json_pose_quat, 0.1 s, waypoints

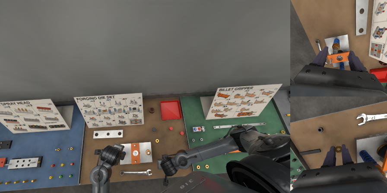R 72 -86 76, 0 0 -100, 42 91 0, 23. L 248 124 169, 0 0 -100, 69 -72 0, 66. Base. Head -29 69. Camera 209 -27 995, 32 -17 -93, -48 -88 0
{"right": {"position": [0.072, -0.086, 0.076], "rotation": [0.001, 0.214, 0.977, 0.000], "gripper": 0.023}, "left": {"position": [0.248, 0.124, 0.169], "rotation": [0.000, 0.928, 0.373, -0.002], "gripper": 0.066}, "base": [0.000, 0.000, 0.000], "head": [-0.500, 1.198]}

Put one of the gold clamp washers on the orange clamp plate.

{"right": {"position": [0.118, -0.003, 0.107], "rotation": [-0.002, 0.215, 0.977, 0.001], "gripper": 0.000}, "left": {"position": [0.268, 0.157, 0.159], "rotation": [-0.001, 0.769, 0.639, -0.001]}, "head": [-0.513, 1.196]}
